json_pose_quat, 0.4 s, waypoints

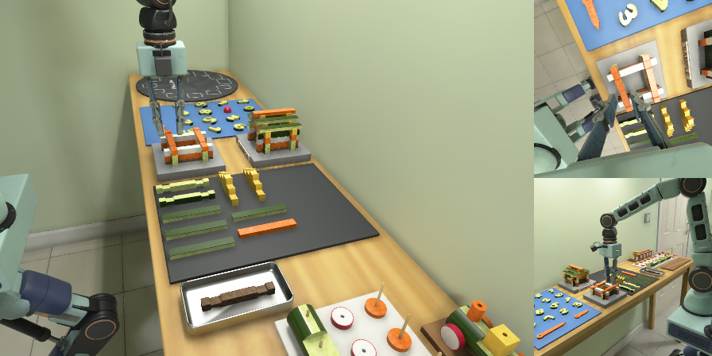R 408 159 108, 1 -1 -100, 100 -7 1, 30. Base. Camera 342 -629 448, 32 79 -53, 94 -35 5
{"arm": {"position": [0.408, 0.159, 0.108], "rotation": [0.006, 0.730, 0.683, 0.000], "gripper": 0.030}, "base": [0.000, 0.000, 0.000]}

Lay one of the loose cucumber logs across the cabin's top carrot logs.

{"arm": {"position": [0.410, 0.120, 0.117], "rotation": [0.006, 0.870, 0.494, 0.000]}}
